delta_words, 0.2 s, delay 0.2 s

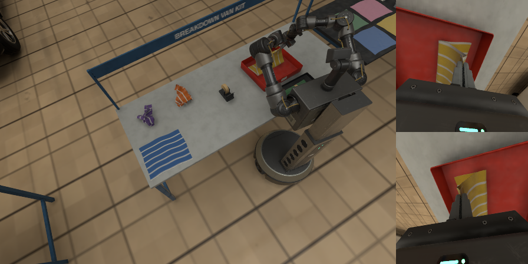R 571 1250 1370, -16 95 27, 48 31 -82, 2. L 378 1249 1255, -16 95 27, -48 -32 82, 2. Base. Camera 1407, -8 89 45, 100 9 0

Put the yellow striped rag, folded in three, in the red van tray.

R left 14 down 26 away 26 tipaway 0 open 1 L left 14 down 27 away 26 tipaway 0 close 1 B500500500
